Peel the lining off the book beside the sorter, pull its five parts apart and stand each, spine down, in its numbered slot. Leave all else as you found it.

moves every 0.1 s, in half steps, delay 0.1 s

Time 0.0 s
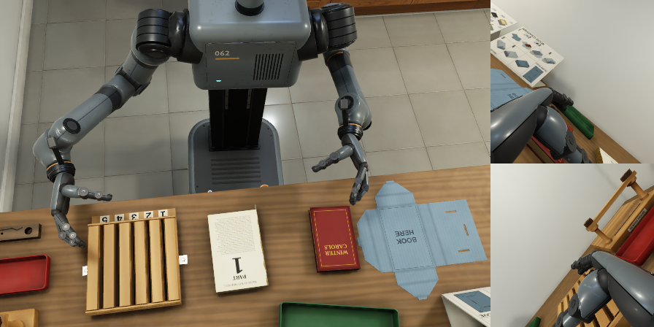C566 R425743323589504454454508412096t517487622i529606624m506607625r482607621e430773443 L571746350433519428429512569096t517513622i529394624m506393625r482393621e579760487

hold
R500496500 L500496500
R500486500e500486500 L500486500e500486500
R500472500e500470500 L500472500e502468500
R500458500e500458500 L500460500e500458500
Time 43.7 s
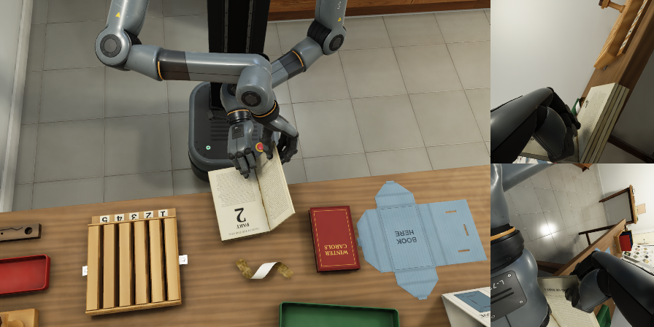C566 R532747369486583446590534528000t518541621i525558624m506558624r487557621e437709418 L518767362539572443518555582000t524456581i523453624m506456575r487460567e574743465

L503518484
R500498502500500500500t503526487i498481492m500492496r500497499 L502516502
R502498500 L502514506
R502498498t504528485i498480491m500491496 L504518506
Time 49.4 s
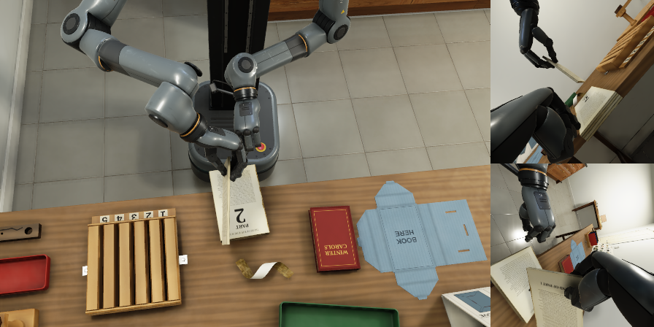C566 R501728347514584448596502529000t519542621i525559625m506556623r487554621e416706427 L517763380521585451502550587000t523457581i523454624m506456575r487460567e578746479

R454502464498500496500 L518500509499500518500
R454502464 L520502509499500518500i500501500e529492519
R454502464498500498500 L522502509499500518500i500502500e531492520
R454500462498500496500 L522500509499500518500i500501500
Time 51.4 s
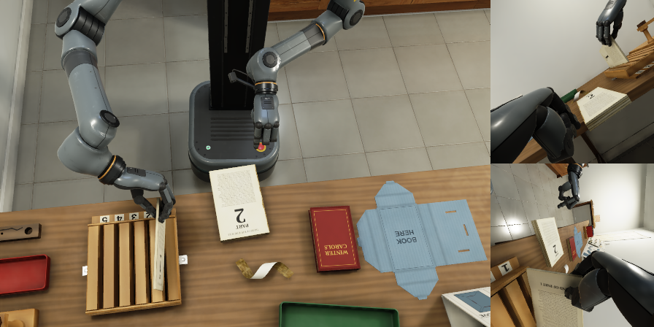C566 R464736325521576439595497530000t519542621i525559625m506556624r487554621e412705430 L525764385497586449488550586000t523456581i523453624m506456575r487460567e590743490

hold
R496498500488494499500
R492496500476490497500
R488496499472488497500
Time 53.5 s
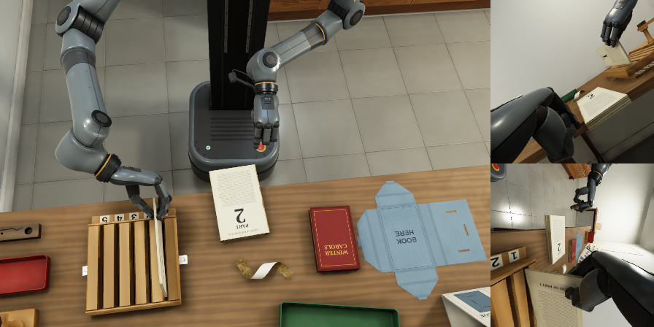C566 R462739326529563428592502539000t518542621i525558624m506557624r487555621e410710435 L525764385497586449488550586000t523456581i523453624m506456575r487460567e590743490

R500510504
R498510504
R500500500
R500498500
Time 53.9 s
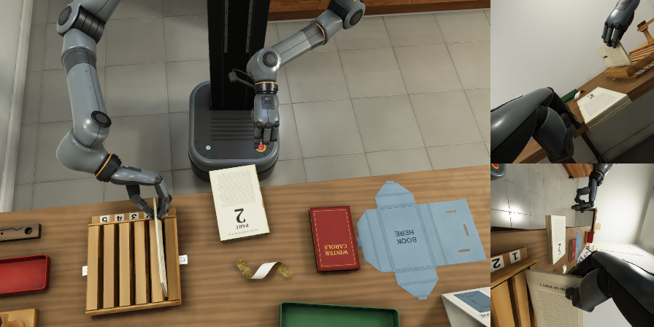C566 R462740326530561427592502539000t517542621i525558624m506557624r487555622e410711436 L525763385497586449488550586000t523456581i523453624m506456575r487460567e590743490

hold
hold
hold
hold
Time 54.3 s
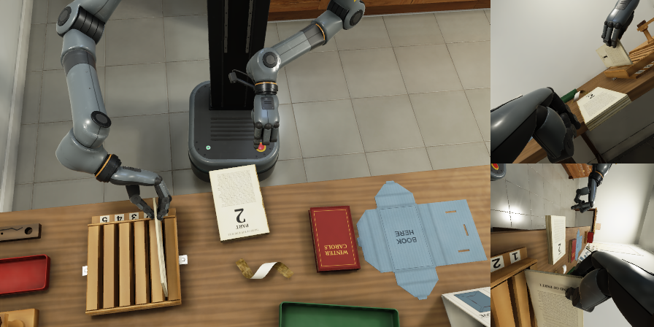C566 R461740326529562427592502539000t517542621i525558624m506557624r487556622e410711436 L525764385497586449488550586000t523456581i523453624m506456575r487460567e590743490

R500490500
R500480500
R500474500
R500476502
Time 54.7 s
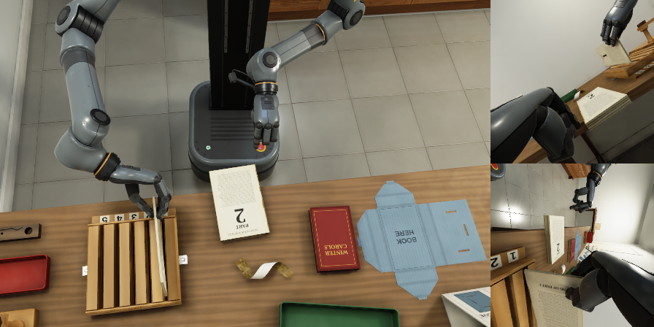C566 R461738326529562427592502539000t517542621i525558624m506557624r487556622e410710436 L525764385497586449488550586000t523456581i523453624m506456575r487460567e590743490

R500484502500500500500
hold
R500500500
hold
Rt503529484i498477489m500493497r500494498
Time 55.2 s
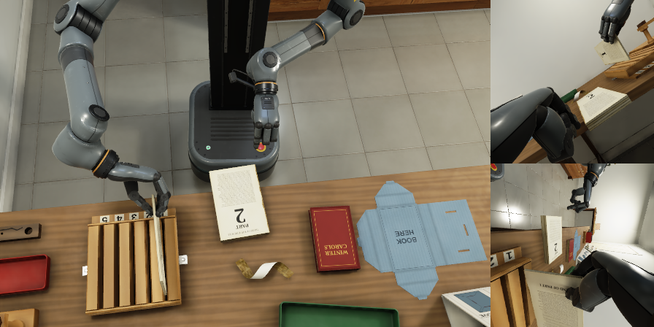C566 R461735326529562427592501539000t517542621i525558624m506557624r487556622e409709436 L525764385497586449488550586000t523456581i523453624m506456575r487460567e590743490

R496498504500504498500
R492498504502506498500
R492502504502506498500
R498506502
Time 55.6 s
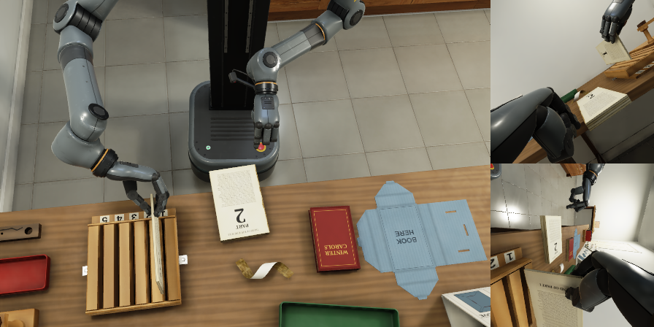C566 R460735327528563427593500536000t517542621i525558624m506557624r487556622e408709436 L525764385497586449488550586000t523456581i523453624m506456575r487460567e590743490

R500510502
R500510502
R500510504
R500510504
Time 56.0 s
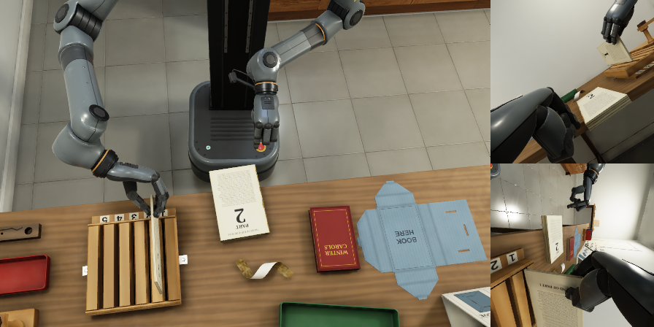C566 R460737327528563427594500535000t517542621i525558624m506557624r487556622e408710437 L525764385497586449488550586000t523456581i523453624m506456575r487460567e590743490

R500510504
R498510502500500498500
R498510500
R498510500502500500500
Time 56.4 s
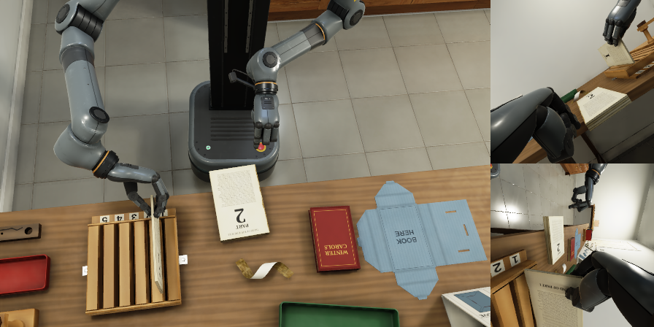C566 R460740328528563427594499535000t517542621i525558624m506557624r487555622e408711438 L525764385497586449488550586000t523456581i523453624m506456575r487460567e590743490

R500510502502500500500
R500514502
R500498500500500500500
hold
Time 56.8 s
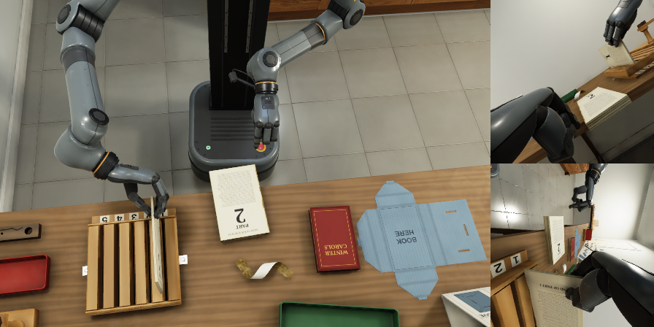C566 R460740328528563428594498535000t517542621i525558624m506557624r487556622e409711438 L525763385497586449488550586000t523456581i523453624m506456575r487460567e590743490

hold
hold
hold
hold
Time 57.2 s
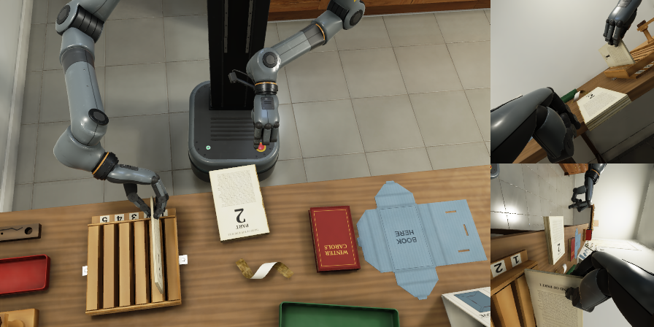C566 R460740327528563428594498535000t517542621i525558624m506557624r487556622e409711438 L525764385497586449488550586000t523456581i523453624m506456575r487460567e590743490

R500498500
R500494500t504529484r501493497
R500488500
R502486498498500500500
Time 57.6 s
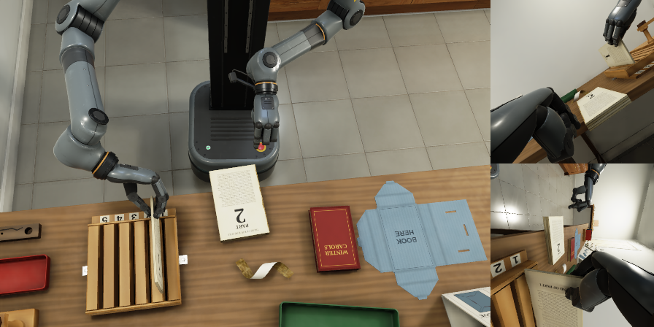C566 R460740327528563428594498535000t517542621i525558624m506557624r487555622e409711438 L525764385497586449488550586000t523456581i523453624m506456575r487460567e590743490

R504492496496502498500
R504496494496502496500
R504496492496502496500
R506494490494502498500
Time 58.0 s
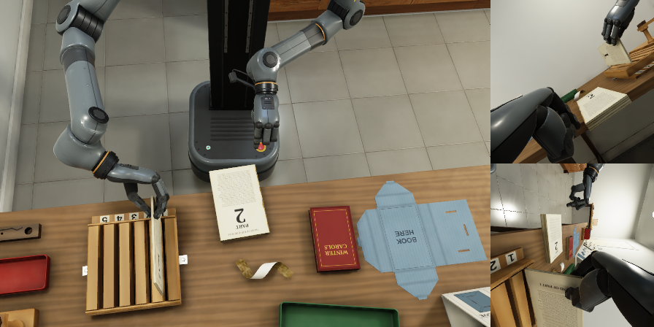C566 R460738326528562426594497534000t518542622i525558624m506557624r487555622e409711438 L525764385497586449488550586000t523456581i523453624m506456575r487460567e590743490

R508496492494502498500
R506500496
R502506500
R500510502
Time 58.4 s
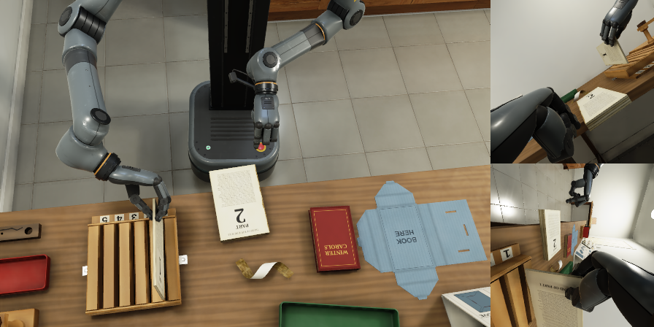C566 R462738325528559424594497533000t518542622i525558624m506557624r487555622e410712437 L525764385497586449488550586000t523456581i523453624m506456575r487460567e590743490

R498512504
R498512504
R500510504
R500510504500500498500
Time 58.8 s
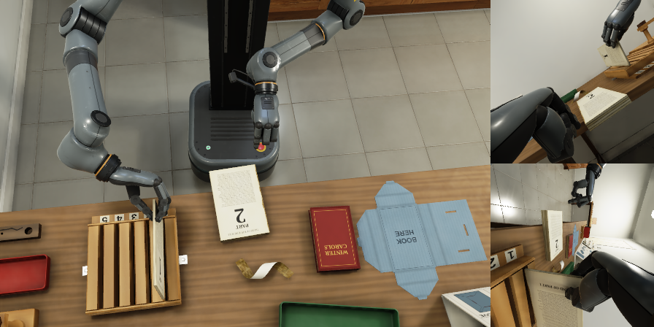C566 R461740325528559425594497533000t518542622i525558624m506557624r487555622e410713438 L525764385497586449488550586000t523456581i523453624m506456575r487460567e590743490

R500510502
R498510500
R498512500502500500500
R500512502
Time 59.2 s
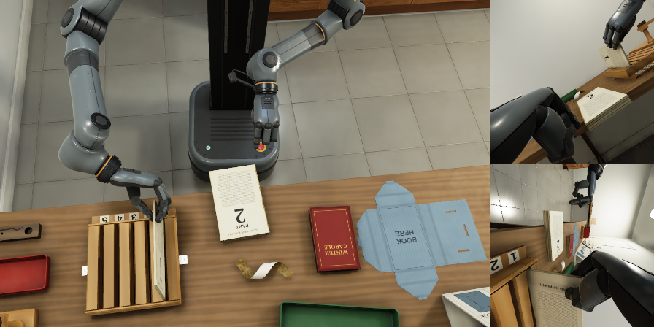C566 R461743325529559425594496533000t518542622i525558624m506557624r487555622e411714438 L525764385497586449488550586000t523456581i523453624m506456575r487460567e590743490

R500510502502500498500
R500510500502500498500
R498508496504500500500
R498508494504500500500
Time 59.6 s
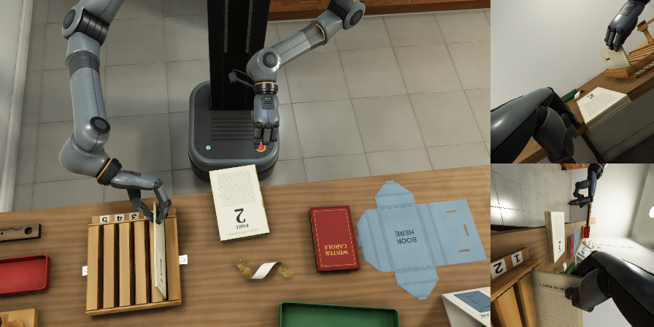C566 R461745325530561426594494533000t518542622i525558624m506557624r487555622e412714438 L525764385497586449488550586000t523456581i523453624m506456575r487460567e590743490

R500508494504500498500
R500510496504500498500
R500508496506500500500
R500508496506500500500
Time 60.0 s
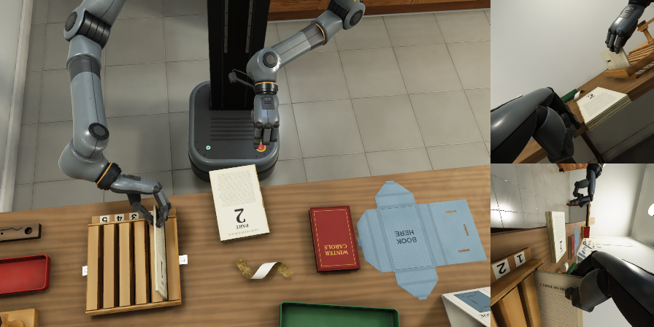C566 R461748324530563429594493533000t518542622i525558624m506557624r487555622e413714436 L525764385497586449488550586000t523456581i523453624m506456575r487460567e590743490

R500508496
R500510498
R498510500500500500500
R498512502
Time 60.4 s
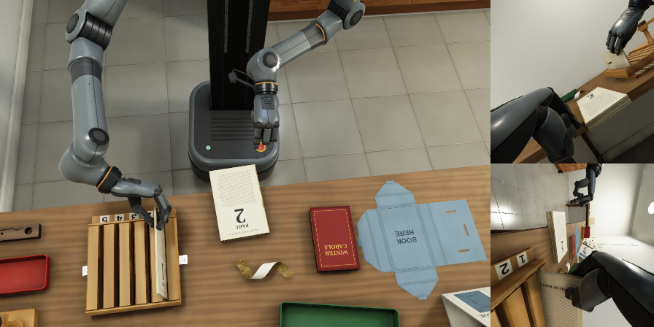C566 R461749324530565430594492533000t517542622i525558624m506557624r487555622e415713434 L525764385497586449488550586000t523456581i523453624m506456575r487460567e590743490

R500498500
R500498500
R500500500
hold
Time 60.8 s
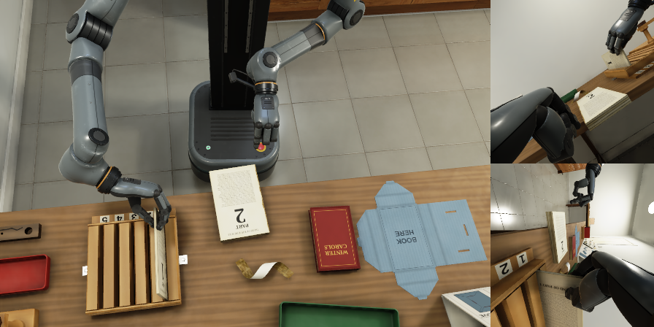C566 R461749323530565430594492533000t517542622i525558624m506557624r487555622e415713434 L525764385497586449488550586000t523456581i523453624m506456575r487460567e590743490

hold
hold
R498500500t503521490i499483493m500495498r500496498 L502502492500500502500
Rt501506498i500495499m500499500r500499500 L507504484500500504500
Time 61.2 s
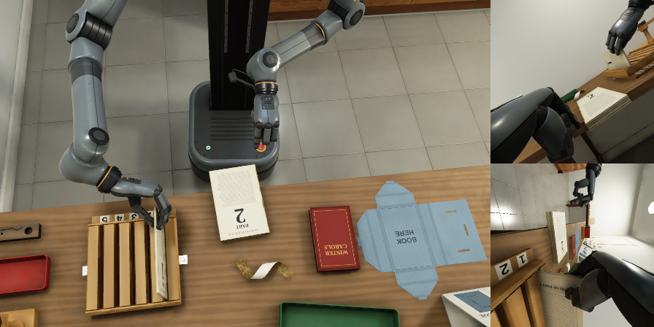C566 R461749324530565430594492533000t517542622i525558624m506557624r487555622e415713434 L525764385497586449488550586000t523456581i523453624m506456575r487460567e590743490

R496500500t500499500i500501500m500501500r500501500 L509506478500500508500
Rt500499500i500501500m500501500r500502500 L509506474500500508500
R498494502t500499500i500502500m500502500r500502500 L511506473500500508500
R498486500t500498500i500502500m500503500r500503500 L511506473498500510500
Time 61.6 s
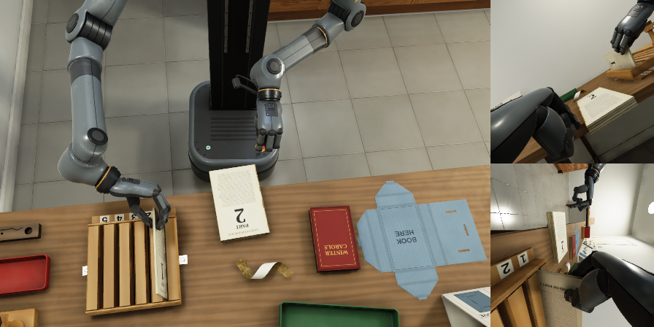C566 R460749324530565430594492533004t518539622i525560625m506558625r487557622e415713434 L526765380493586449485550586000t523456581i523453624m506456575r487460567e590743488

R498464500t500496500i500504500m500504500r500504500 L511508473498500510500
R504446504t500498499i500502499m500502499r500502500 L511506473500500508500
R521442521504500500500t499491501i501507500m500507500r499509499 L511506473500500508500
R540450540508502498500t499485501i501511500m500511500r499514499 L511506473500500510500
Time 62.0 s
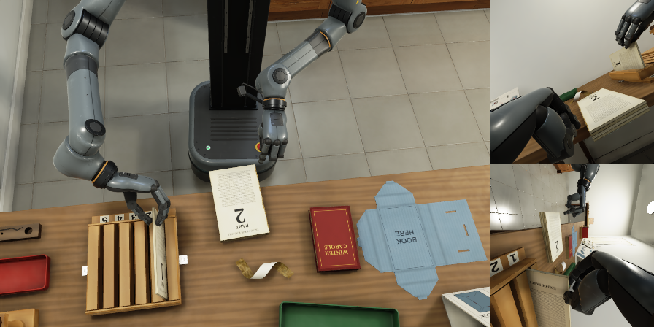C566 R461741324530565430594492533010t518536622i525563624m506562624r486560622e413712434 L529766374487585448482549585000t523456581i523453624m506456575r487460567e591742486

R557468557512502497500i501509500 L509506478500500508500
R569486569516502497500t500491501 L507504484500500506500e507498488
R572506574520502497500i500501500 L504502490
R572520574522502495500t500498500m500501500e489510523
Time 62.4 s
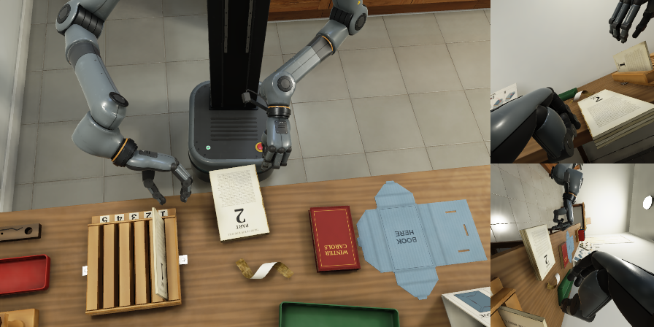C566 R473735337530572437595487530035t517522623i526573624m506573624r485573621e408712439 L530768369482584448479548585000t523456581i523453624m506456575r487460567e591742484

R570524574524502493500t500499500
R568526573524502493500
R563534567524502493500
R553542557523502489500
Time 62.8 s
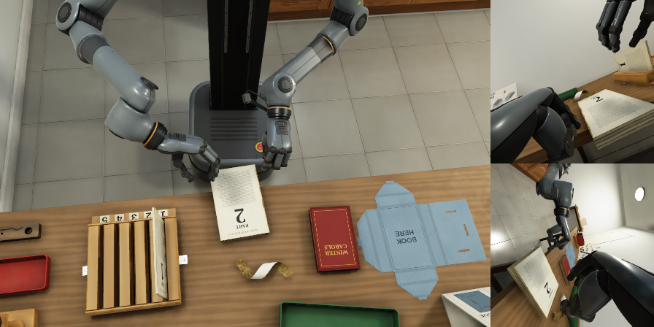C566 R488741353531580449594479525036t517521623i526573625m506573624r485574621e407715444 L530768369482584448479548585000t523456581i523453624m506456575r487460567e592742483

R530564536517502481500
R507582516511500475500
R494582504507500474500
R492566500505500480500
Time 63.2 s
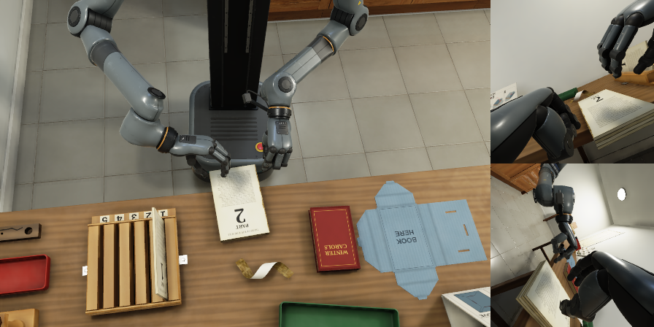C566 R494755361543580459590463521036t517520623i526573625m506573624r485574621e410722450 L530768369482584448479548585000t523456581i523453624m506456575r487460567e592742483

R496538498503500488500
hold
R500500500
hold
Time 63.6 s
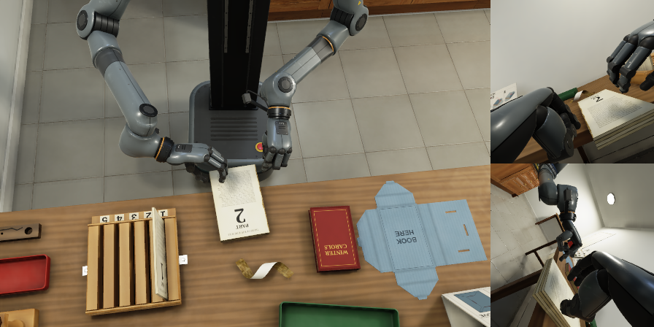C566 R494762360549577460587455520036t517520623i526573625m506573624r485574621e414727452 L530768369482584448479548585000t523456581i523453624m506456575r487460567e592742483

L500502498
R502512500500504498500 L500516492500504500500
R504524498502506494500 L499528488500508500500
R504530500502506496500 L496530492
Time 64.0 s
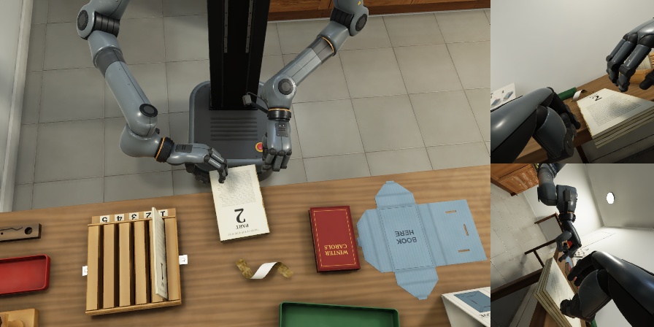C566 R494764360549577459587454518036t517520623i526573625m506573624r485574621e414727453 L530770368481584449481548586000t523456581i523453624m506456575r487460567e592742483

R504526500 L494524496
R504518502 L492516500
R506510502 L492510500
R508504502 L492504498
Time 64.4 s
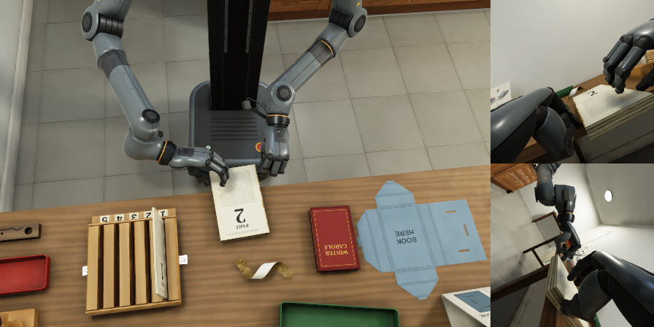C566 R495769360549577459587453516036t517520623i526573625m506573624r485574621e416729454 L529775367481584449482548586000t523456581i523453624m506456575r487460567e590743482

R510502502 L494500498
R510500500 L496500500
R510498500
R506496502500500498500
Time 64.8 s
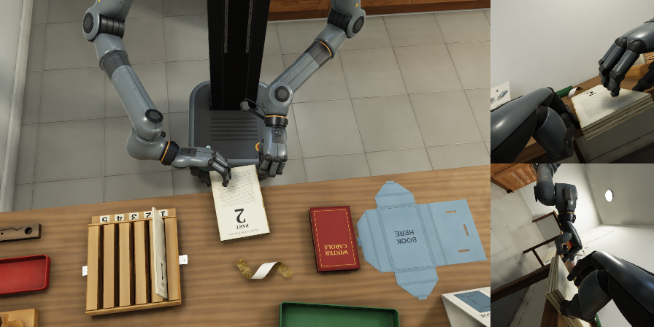C566 R496769361549577459587453516038t516519624i526573625m506573624r485574621e417730454 L528775367481584449482548586000t523456581i524453624m506456575r487460567e589743481

R504492502500500496500 L498500500
R504486500500500494500t501504500
R504478500502498494500t501505500
R504472502502498492500t501506500
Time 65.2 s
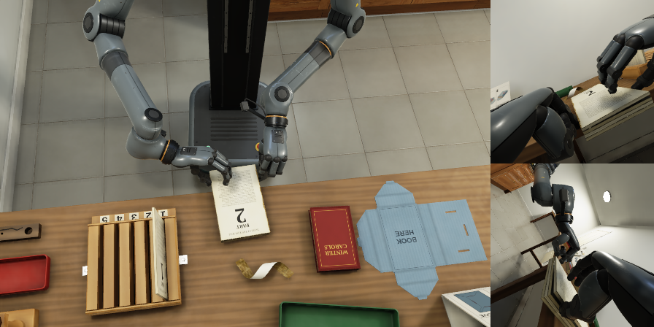C566 R497767361551576459586451516040t516516624i526573625m506573624r485574621e417730454 L528775367481584449482548586000t523456581i523453624m506456575r487460567e589743481

R506464502503500488500
R510462502503500486500t501508499
R514460503503500486500
R516460503503500486500t502509499
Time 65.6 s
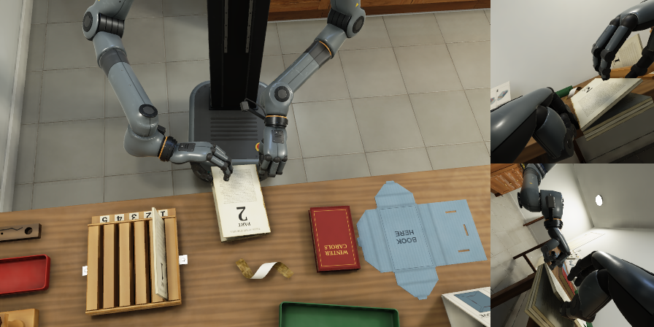C566 R498759361556572460582445515039t516517624i526573625m506573624r485574621e417730454 L528775367481584449482548586000t523456581i523453624m506456575r487460567e589743481

R522460505503498486500e502500498
R524464505503498484500t503508499e504500498
R526468505503500484500
R528472505503500486500
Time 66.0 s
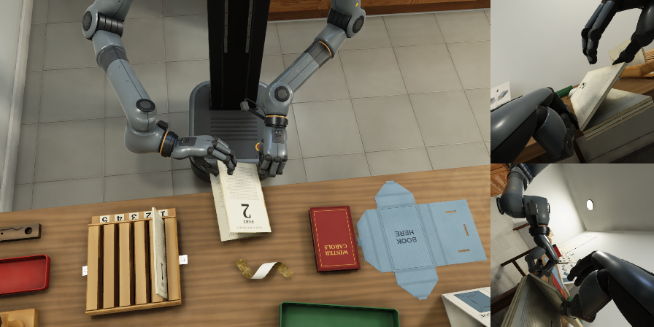C566 R501751362563567461576437514036t515521623i526573625m506573624r485574621e416730454 L528775367481584449482548586000t523456581i523453624m506456575r487460567e589743481

R530478505502498490500t503502500i500498500m500497500r500497500
R532492504500500504500t500501500m500499500r501494500 L502496506
R536508508497500518500t500509498i500494499m500497499 L503492512
R528510507493498522500t501520494i499489497m500495498 L505492516498500498500
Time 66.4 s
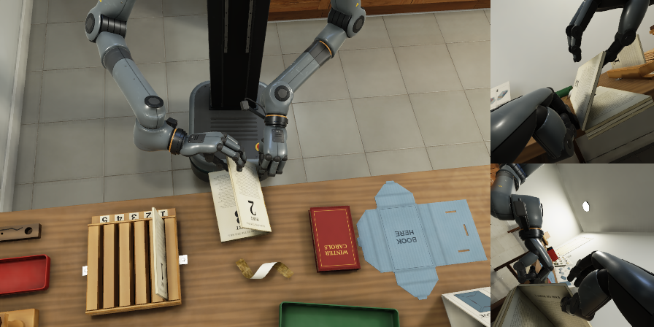C566 R508748363564567462576436514031t518524623i526571625m506572624r485570621e418730453 L528775367481584449482548586000t523456581i523453624m506456575r487460567e589743482

R516508503491494520500t503530489i499483495m500491497 L505494520498500496500
R512506501491494518500t503525490i499486496 L505496522500500496500
R510506500493494518500t501515494i499489497m500492498r500497500 L503492522502500494500e513496511
R512502503495496518500t502513495i499486496m500494499r500495500 L497482530501500488500
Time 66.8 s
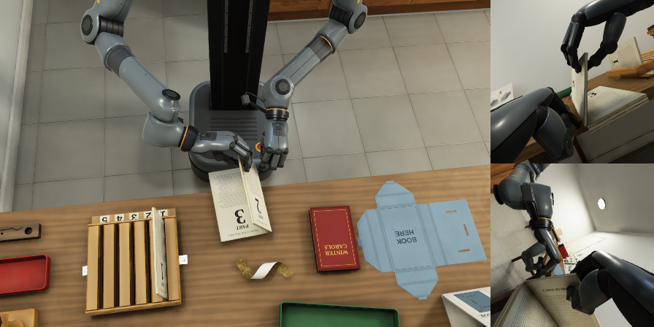C566 R511750363555573460583449521001t519546617i525562622m506564622r486568621e417728450 L529773372483584449483549586000t523456581i523453624m506456575r487460567e591742485

R518500503497498518500t502514494i499483495m500493499r500495500 L490476538501500480500
R520498503497500520500t502516493i499482494m500492499r500495500 L484478541501500474500
R520500503497500520500t503517492m500492498r500496500 L478484537501500472500
R522500503497500522500t503519491i498481493m500492498r500496500 L471490527501500470500
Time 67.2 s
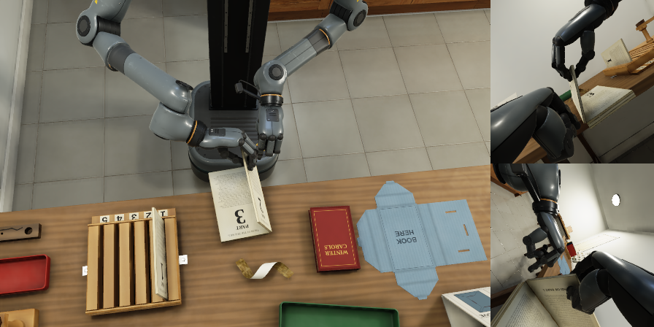C566 R514748364545579458589461523000t518545618i525561623m506562623r486563621e416724445 L527769380496586449491551586000t523456581i523453624m506456575r487460567e592742488

R524500503495500524500t503520490m500492497r500495498 L465494514504500468500
R526502503495500526500 L462498504504500468500
R528502503497500528500 L460498496502500468500e460510462
R532502504497502530500 L465498488501500470500
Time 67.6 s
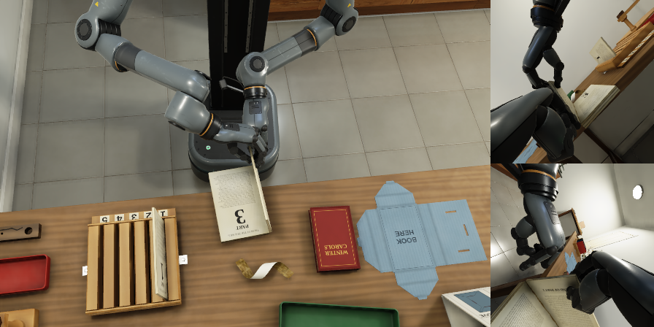C566 R518747365532583455594478525000t518544619i525560624m506561623r486561621e417721440 L520767383516585450503550587000t523456581i523453624m506456575r487460567e585744485

R536504504494502534500 L471500483501500472500
R536506504494500536500 L483502475501500476500
R538508504494500536500 L494502468501500480500
R538510504494502538500t504522490i498481492m500492497r500497499 L502502454497502486500
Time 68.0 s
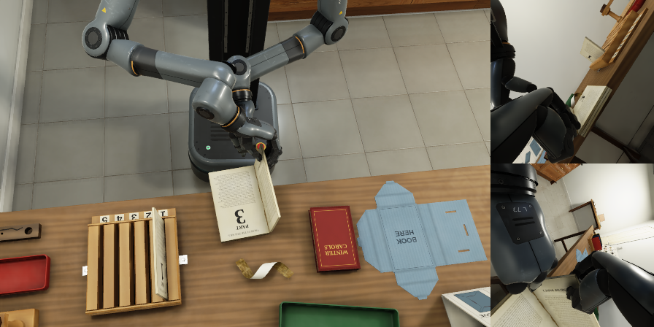C566 R525746367511587451597502526000t518544619i525560624m506561623r486561621e424719431 L515767379533581451513548587000t523456581i523453624m506456575r487460567e577745476

R538512502492502538500 L509502442491504490500
R534512502492502536500 L513504435486506491500
R526512501495502530500 L513508433486508495500
R520510501497500522500 L513512431488506497500
